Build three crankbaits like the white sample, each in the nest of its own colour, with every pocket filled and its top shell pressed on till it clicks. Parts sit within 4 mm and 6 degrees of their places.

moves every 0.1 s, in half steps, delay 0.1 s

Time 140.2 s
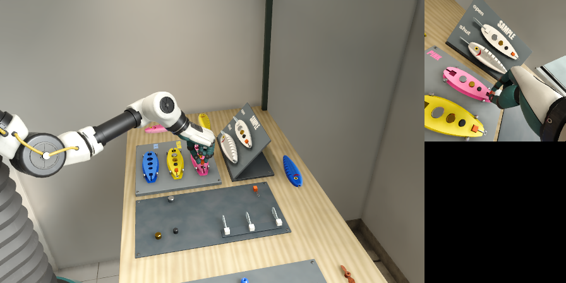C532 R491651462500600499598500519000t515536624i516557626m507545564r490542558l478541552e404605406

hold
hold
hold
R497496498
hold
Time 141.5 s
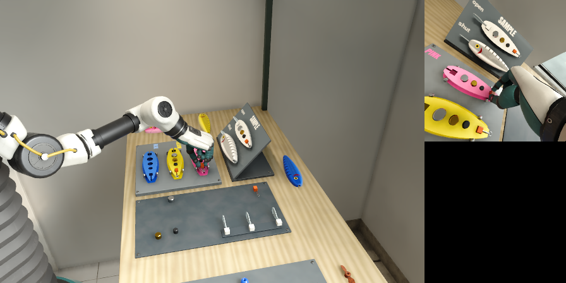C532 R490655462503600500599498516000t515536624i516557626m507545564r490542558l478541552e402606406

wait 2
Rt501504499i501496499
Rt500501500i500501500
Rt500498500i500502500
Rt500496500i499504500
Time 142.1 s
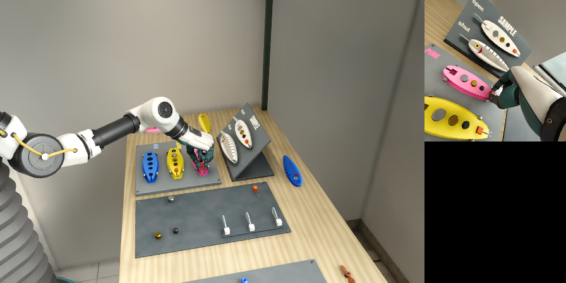C532 R490655462503600500599498516000t515536624i516557626m507545564r490542558l478541552e402606406

Rt500490499i499510499m500500502r500500502l500500502
Rt500492500i499511499m500499505r500499504
Rt500495500i499506499m500500504l500498505
Ri500501500m499501504r500500504
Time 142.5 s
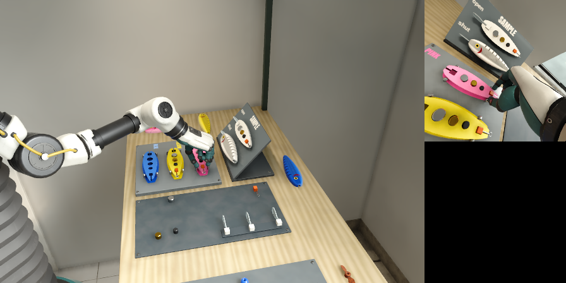C532 R491655462502600500599498516012t515528624i515566625m507544567r490541560l478541554e402606406

R497486500m499501503r500501503l500500503
R497472500m500500502r500500502l501500502
R506464487i500499500m500500502r500500502
R517468462501500498500m500500502
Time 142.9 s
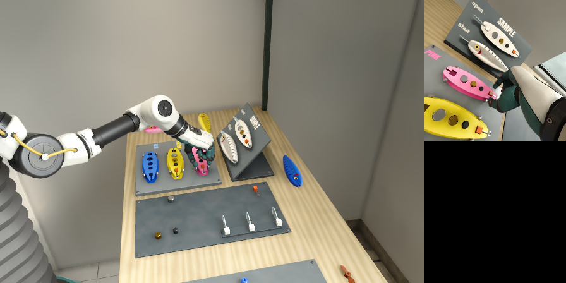C532 R490652462502600500599498516014t515527624i515567625m506545571r490541564l479540558e403606405

R530478434504500501500r500499501l500500501
R540488412506498502500m500500502r500499501
R549494401506498502500
R550496396506498502500m500499501
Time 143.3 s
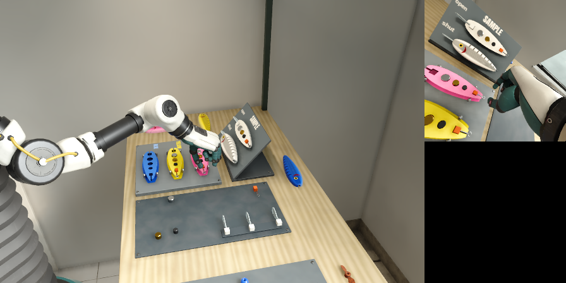C532 R497649448502600503599498517014t515527624i515567625m506544573r490540565l479539559e410602390

R548496398506498502500m500499501
R548496398506498502500
R548496398506498502500
R548496398508498503500
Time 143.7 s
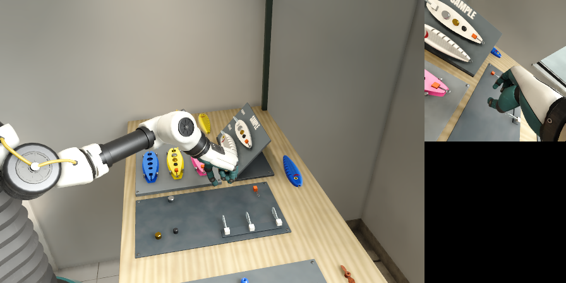C532 R507649430500600506598499518014t515527624i515567625m506543574r490540566l479539559e415596377

R548496398508498503500
R550496399507498501500
R544496410506498499500
R535498428504498501500
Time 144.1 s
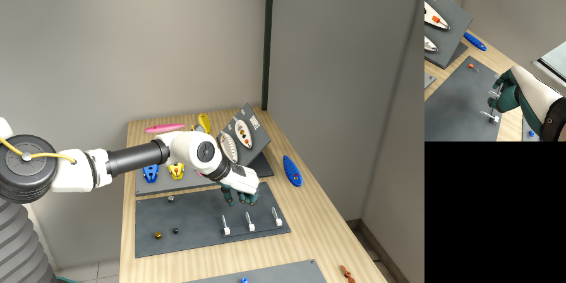C532 R517649410498599511598500519014t515527624i515567625m506543574r490540566l479539559e421586366

R520496452
hold
R498496496
hold
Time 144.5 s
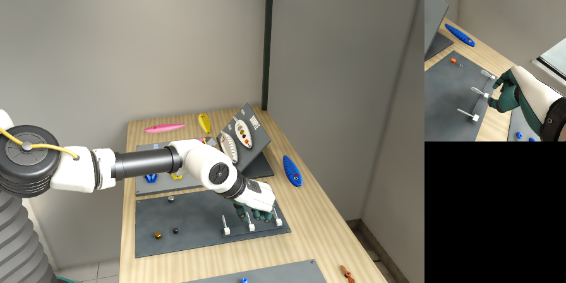C532 R523649399497599514598500520014t515527624i515567625m506543574r490540566l479539559e424581365

hold
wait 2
R498496503
R496496505
hold
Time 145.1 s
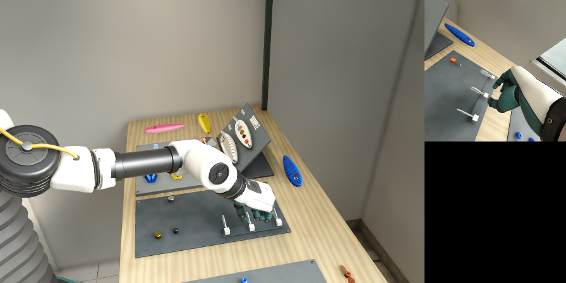C532 R523649400497599513598500520014t515527624i515567625m506543574r490540566l479539559e424582366

hold
hold
R498514503500498500500
R496532505500496500500
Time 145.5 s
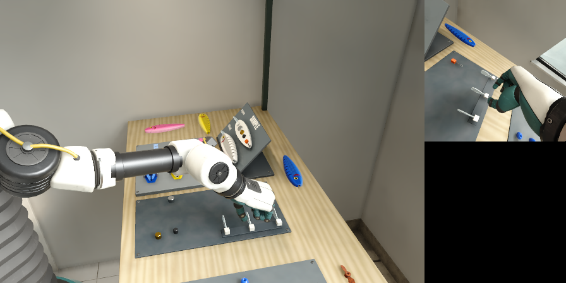C532 R523649400497599513598500520014t515527624i515567625m506543574r490540566l479539559e424582366

R497540508500496500500
R496532505
R498524503
R494518501
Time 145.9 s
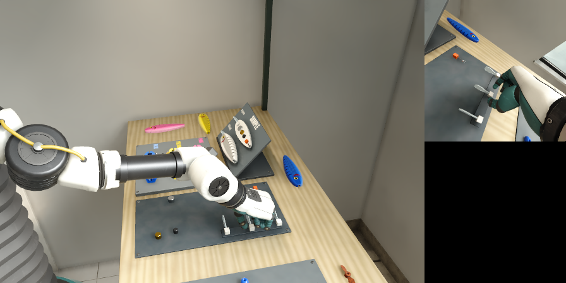C532 R523657401497599513597500522014t515527624i515567625m506543574r490540566l479539559e425585373

R497506500
R496500499
Rt500505499i500495499
Rt501512497i502488497m500500497r500500498l500500498
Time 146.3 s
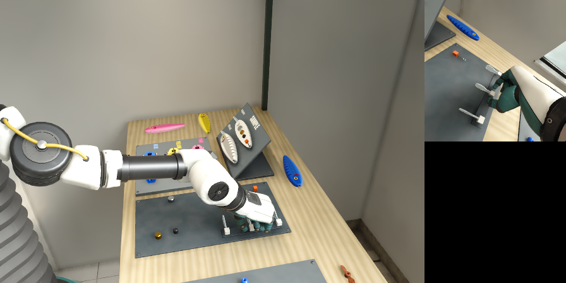C532 R523659401497599513597500523013t515527624i515567625m506543574r490540566l479539559e425585376

Rt502519494i503482494r500500497l501500497
Rt500501501i500499501m500500501r500500501l500500501
R496498502t499494502i498506502
Rt499499501i499501501m500500501r500500501l500500501
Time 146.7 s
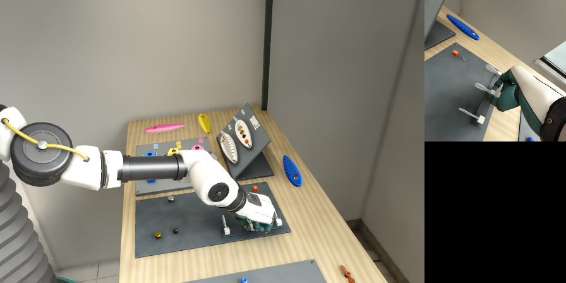C532 R523659401497599513597500522002t516534623i516559624m506543573r490540565l479539558e425586376

Rt500504499i500496499m500500497r500500497l501500497
R494492501l501500497
R494478501m500500497r500500497
R492456507i500497499m500500497r500500497l500500498
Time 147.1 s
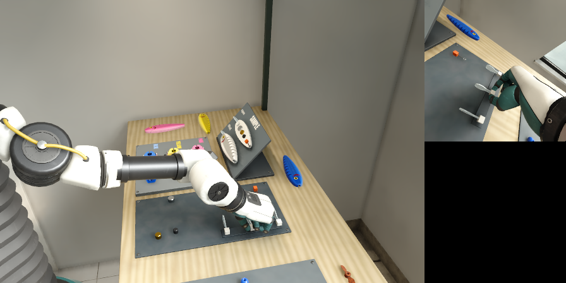C532 R523658401497599513597500522002t515535623i516559624m506543571r490540563l479539557e425585374

R485438516m500500497l500500498
R469442539498500499500m500500497r500500497l500500498
R449464570496500499500m500500497r500501498l500501498
R436486593m500500497
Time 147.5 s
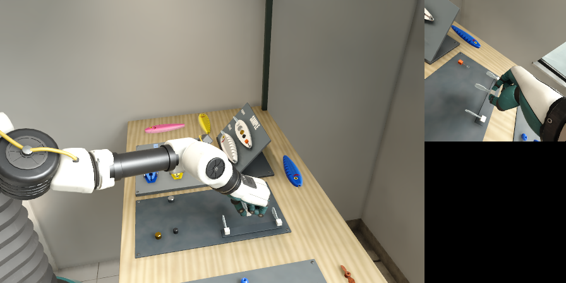C532 R518649408498599512597500522002t515535623i516558624m507544567r491540559l479540554e422584365

R435494601496502499500m500501498r499501499
R435496601496502499500m500501498r499501499l500501499
R436496600496502499500
R433496600494502501500r500501499
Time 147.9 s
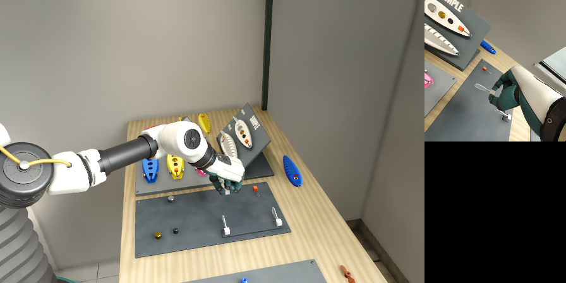C532 R507648425498600509598500521002t515535623i516558624m507545565r490541558l478541553e417591368

R433496600r500501499
R433496600496502499500
R435498597496502499500
R435496597496502499500
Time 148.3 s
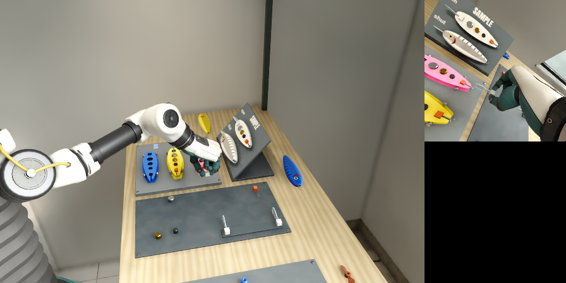C532 R492648447499600506598500519002t515535623i516558624m507545564r490542557l478541552e407604386

R434496598496502499500
R433496600496502499500
R434498598494502501500
R434498598494502501500
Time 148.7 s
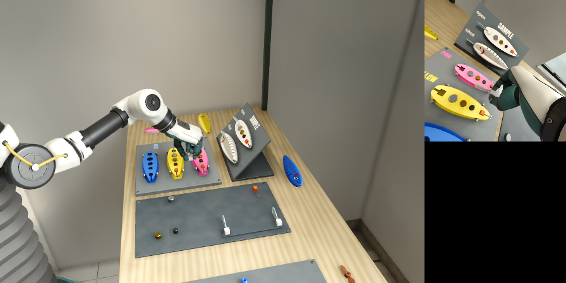C532 R480648464500600503598500518002t515535623i516558624m507545564r490542557l478541552e399608400

R434496598496502499500
R441504586496502499500
R456516565
R473520537
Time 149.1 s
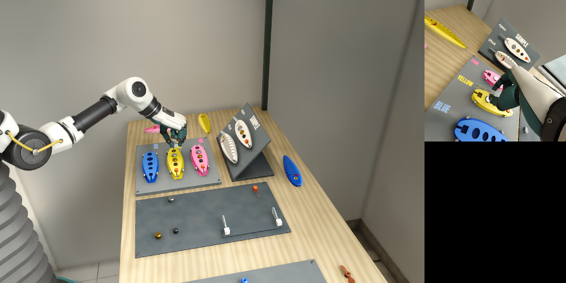C532 R467650483500600499599500517002t515535623i516558624m507545564r490542557l478541552e387608421

R488512516
hold
hold
hold
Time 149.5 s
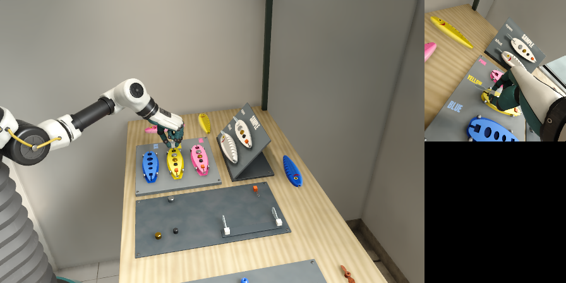C532 R466652485500600500599500517002t515535623i516558624m507545564r490542557l478541552e386608423

hold
hold
R500496497
hold
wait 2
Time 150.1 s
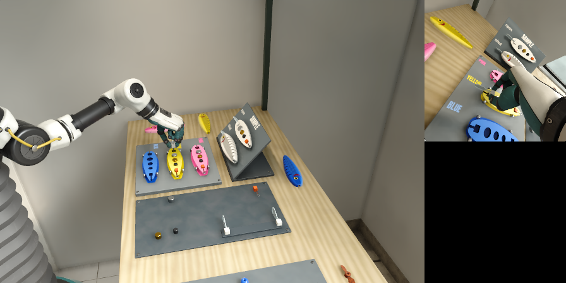C532 R466651485500600500599500517002t515535623i516558624m507545564r490542557l478541552e386608423

R497502500494504495500
R496508502488508493500
R495512503488506493500
R496512502494504495500
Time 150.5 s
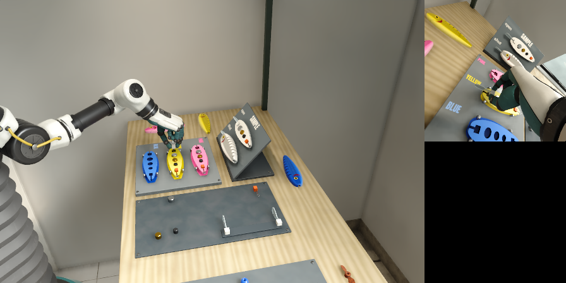C532 R466653485502600495599498513002t515535623i516558624m507545564r490542557l478541552e385607426

hold
R498500499
hold
hold
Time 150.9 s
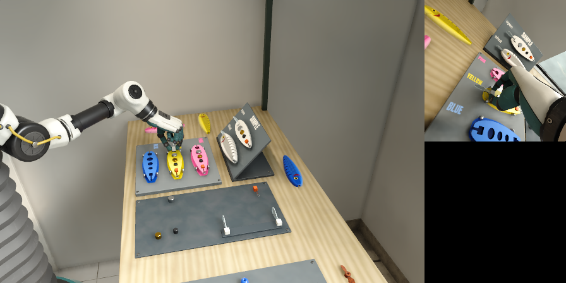C532 R466655485504600493599497512002t515535623i516558624m507545564r490542557l478541552e385607426

Rt500502500i500498500
Rt501500500i500500501
Rt500498500i500502500
Rt500497500i500503500
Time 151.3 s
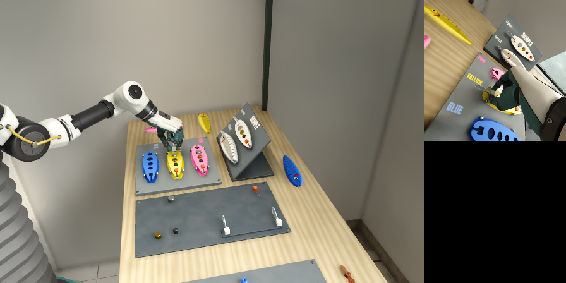C532 R466655485504600493599497512003t515534623i516559625m507545564r490542557l478541552e385607426

Ri500503499
Rt500497500i500503500m500500502r500500502l500500502
Rt500497500i499503500m500498504r500500503
Rt500497501i499503501m500498505r500499504l501498503
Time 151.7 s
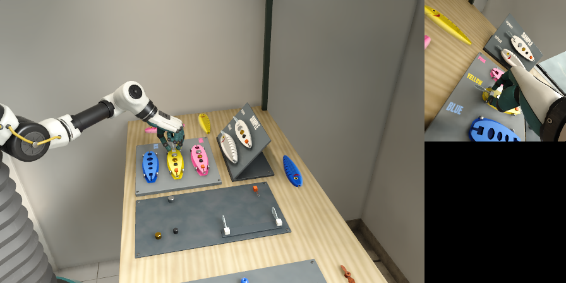C532 R466655485504600493599497512008t515531623i516563624m507544565r490542559l478541553e385607426

R497488500i499503501m500498505r500500504l501498503
R497474500t500498501r500500502l500500503
R504466485r500500502l500500503
R515468458503500500500m500500502r500500502
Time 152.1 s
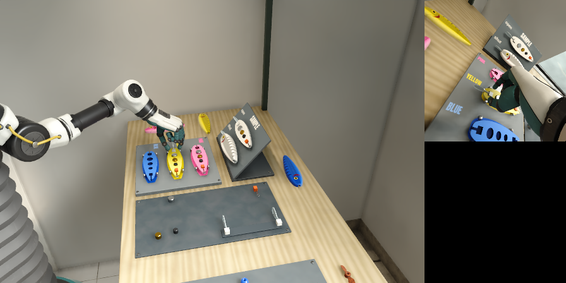C532 R466652485504600493599497512011t515528624i515566626m507542571r490542563l478540557e385607425

R529478428504498501500
R539488406506498502500r500500502l500500501
R546494394508498503500m499501501r500499501
R546496391508498503500r500499501
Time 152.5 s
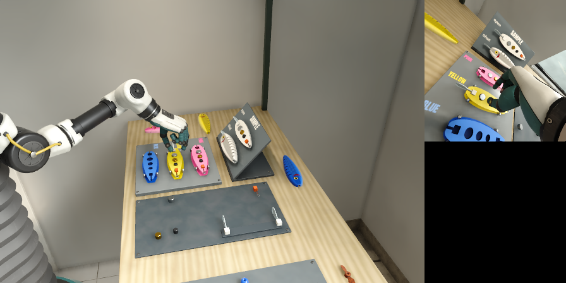C532 R472649473503600496599497513012t515527625i515566626m507542572r490542565l478540559e389610415

R546496391507498501500m500501501r500499501
R545498393507498501500m500501501
R546496391507498501500m500501501
R549496391508498503500m500501501l501499500
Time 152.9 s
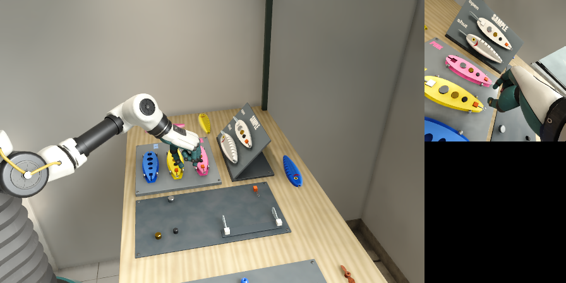C532 R482649451502600501599498514013t515527625i515566626m506543573r490540566l478540559e398609391

R549496391508498503500
R547498389506498502500
R546496391507498501500
R547496389507498501500
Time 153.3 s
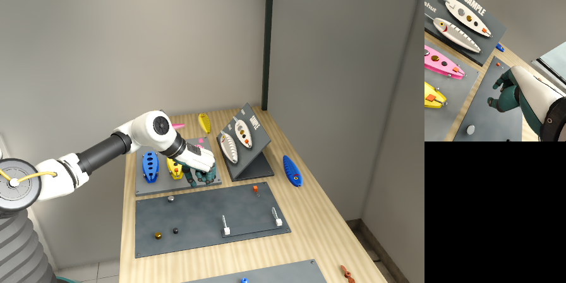C532 R492649430500600506599499516013t515527625i515566626m507543574r490540566l479539559e409598367

R548496392509498502500
R548498392506498502500
R542496403506498502500
R534496422504498501500
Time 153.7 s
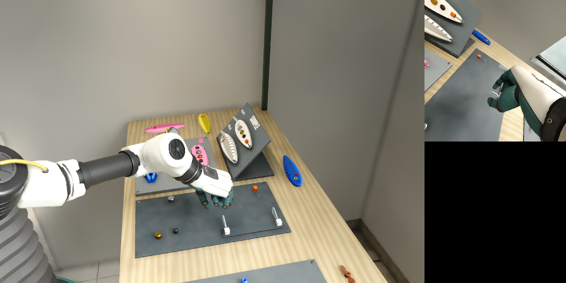C532 R502649408498599511598500518013t515527625i515566626m507543574r490540566l479539559e417579350

R523496449503500500500
R509496476
hold
hold
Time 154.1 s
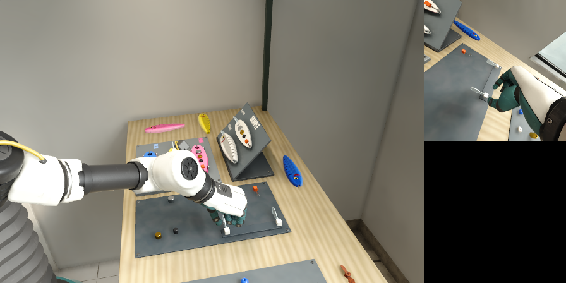C532 R508649397498599514598500518013t515527625i515566626m507543574r490540566l479539559e420571346

hold
hold
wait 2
R498496503
hold
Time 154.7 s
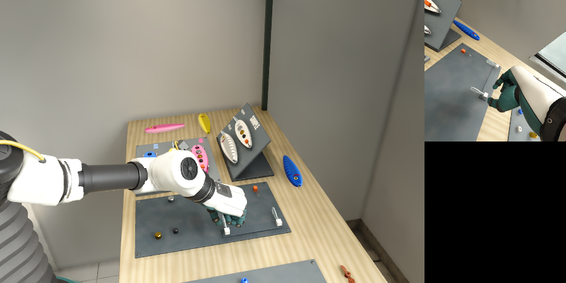C532 R508649397498599513598500518013t515527625i515566626m507543574r490540566l479539559e420571346

R496496502
hold
hold
R499514504500496500500
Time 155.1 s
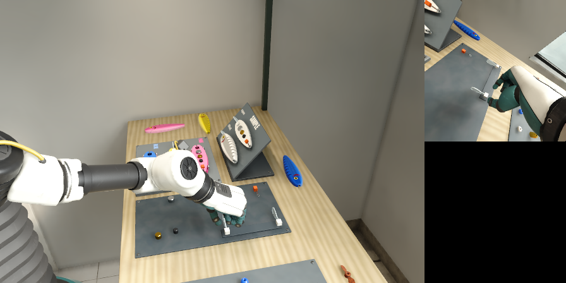C532 R507649397498599513598500518013t515527625i515566626m507543574r490540566l479539559e420571346

R499532507500492500500
R497540510
R498534509500496500500
R498526506
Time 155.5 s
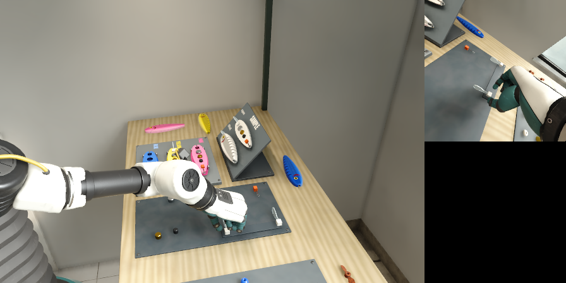C532 R508656398497599513598500522013t515527625i515566626m507543574r490540566l479539559e418578350

R499518502500498500500
R497508500
R497500500
hold
